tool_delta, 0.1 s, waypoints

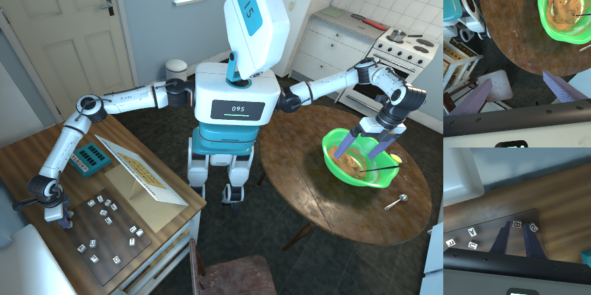R -517 943 356, -10 99 -4, -42 0 91, 32. L 567 574 510, 0 100 0, 100 0 7, 128. Base. Camera 1003, 9 75 65, 99 -12 0

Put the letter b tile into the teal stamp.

R500501501500500500500 L500499500 B500500500
